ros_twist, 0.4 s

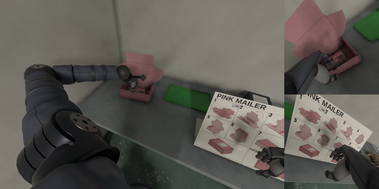R 489 -172 142, 0 10 -99, 100 4 0, 46, tips 14 16 124, 21 77 125, 3 78 125, -12 78 122, -27 80 109. L 478 494 111, 0 0 -100, -87 -49 0, 32, tips 15 -23 125, 24 -71 125, 6 -70 126, -10 -40 67, -22 -39 60. Base. Head 44 43. Camera 109 58 596, 52 51 -68, 70 -72 0

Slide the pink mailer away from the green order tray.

right_twist: {linear: {x: 0.001, y: 0.004, z: 0.000}, angular: {x: 0.00, y: 0.00, z: 0.02}}
right_gripper: {position: 0.046}
right_thumb: {thumb_x: 0.000, thumb_y: 0.000, thumb_z: 0.000}
right_index: {index_x: 0.000, index_y: 0.000, index_z: 0.000}
right_middle: {middle_x: 0.000, middle_y: 0.000, middle_z: 0.000}
right_ring: {ring_x: 0.000, ring_y: 0.000, ring_z: 0.000}
right_little: {little_x: 0.000, little_y: 0.000, little_z: 0.000}
left_twist: {linear: {x: 0.156, y: -0.087, z: 0.000}, angular: {x: -0.01, y: 0.02, z: -0.19}}
left_gripper: {position: 0.032}
left_thumb: {thumb_x: 0.000, thumb_y: 0.000, thumb_z: 0.000}
left_index: {index_x: 0.000, index_y: 0.000, index_z: 0.000}
left_middle: {middle_x: 0.000, middle_y: 0.000, middle_z: 0.000}
left_ring: {ring_x: 0.000, ring_y: 0.000, ring_z: 0.000}
left_little: {little_x: 0.000, little_y: 0.000, little_z: 0.000}
cmd_vel: {linear: {x: -0.069, y: -0.003}, angular: {z: 0.191}}
head: {pan: 0.00, tilt: 0.00}
